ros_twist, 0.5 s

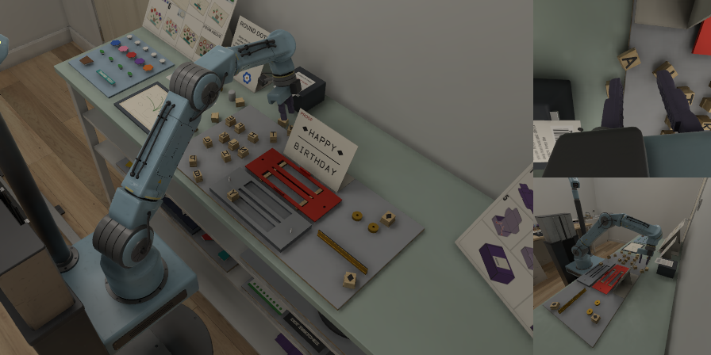R 673 41 81, -5 -33 -94, -94 -29 15, 36. Camera -190 -774 1087, 46 49 -74, 73 -68 0

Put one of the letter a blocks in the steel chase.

twist: {linear: {x: 0.001, y: 0.000, z: -0.024}, angular: {x: -0.02, y: -0.01, z: 0.02}}
gripper: {position: 0.036}
